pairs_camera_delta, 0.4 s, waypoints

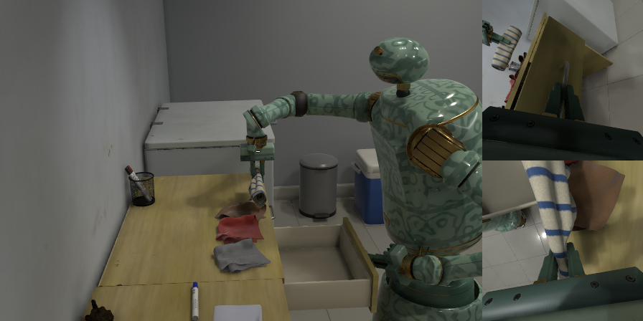R 56 62 1754, 4 94 34, -100 4 -1, 16. L 391 299 1577, -65 1 76, 38 87 32, 9. Base. Camera 1482, -3 -94 -33

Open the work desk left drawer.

R: position x=+1 y=+0 z=-1 rotation rx=+0.0 ry=+0.0 rz=+0.1 grip=-5 | L: position x=+14 y=+0 z=-2 rotation rx=+0.3 ry=+0.6 rz=-0.3 grip=-9 | base forward=+0 left=+0 turn_left=+0.0
